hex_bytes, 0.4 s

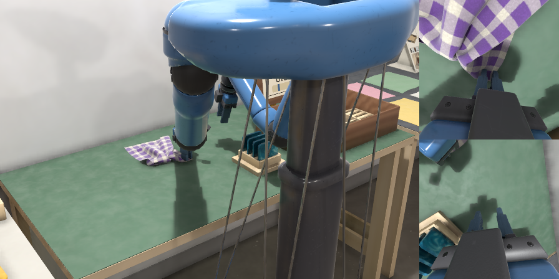R 42 752 1824, -17 96 24, -29 -28 92, 34. L -94 864 1714, 0 100 0, 66 0 75, 12. Base. Camera 1678, 0 42 91, 100 1 0

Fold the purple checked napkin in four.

800800800800800800A288017ED8007FA809800F51800800800
